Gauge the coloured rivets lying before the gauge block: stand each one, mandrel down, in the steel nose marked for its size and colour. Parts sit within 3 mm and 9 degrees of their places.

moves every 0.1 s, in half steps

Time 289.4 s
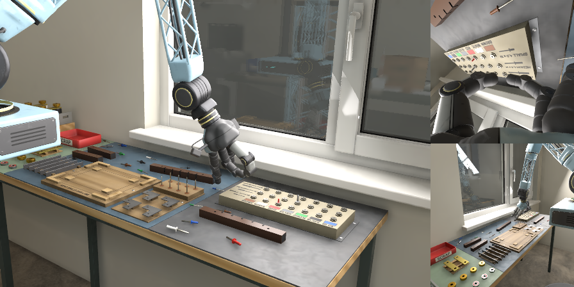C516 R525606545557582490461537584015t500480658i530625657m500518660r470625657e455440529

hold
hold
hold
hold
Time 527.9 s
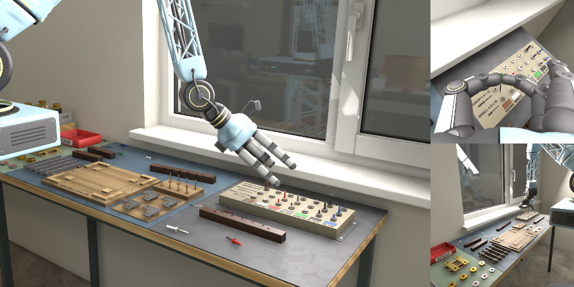C516 R541596541573568510521491403000t500486657i530599675m500507660r470602674e451442537

R614512429504544468500e542584560
R612518431502542468500e546596561
R600526439501536472500e545598555
R586532450500530478500
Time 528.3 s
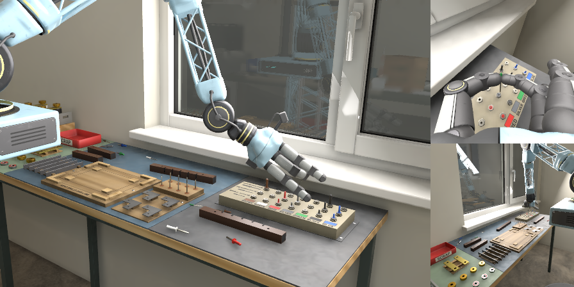C516 R566599524585550486488494401000t500486657i530599675m500507660r470602674e461458546

R559536466499518486500
R533536484499508494500
R513524494
hold
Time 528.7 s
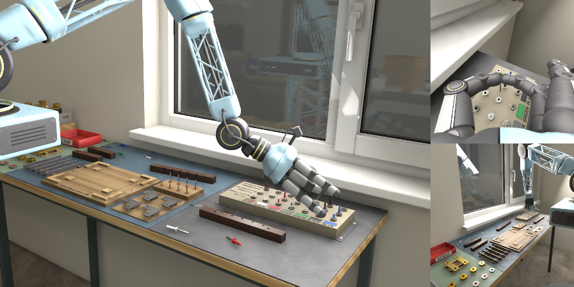C516 R575605519587545479479495402000t500486657i530599675m500507660r470602674e467470549

R499502504498500500500
hold
hold
hold
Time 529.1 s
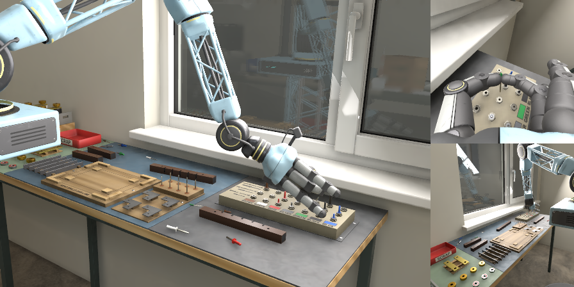C516 R575605519587545478479494402000t500486657i530599675m500507660r470602674e466470550

R485508503501500496500
R472518507499500492500
R476520508
R493514503
